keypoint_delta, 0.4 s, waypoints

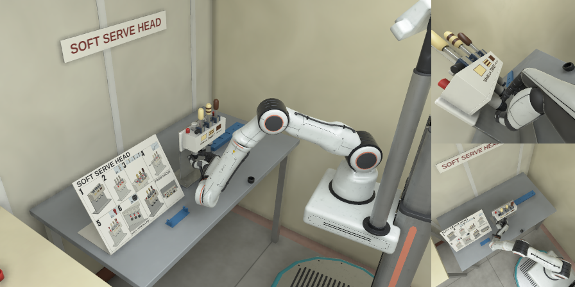R -75 999 1479, -62 12 77, 78 0 63, 13, tips 20 43 176, 22 89 177, 9 64 89, -14 60 80, -31 59 72. Base. Camera 1128, 1 53 85, 100 -1 0

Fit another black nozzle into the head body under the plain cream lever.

R504504502504502503483502488t503518495i503485496m500499500r500500500l501500500 B500500500
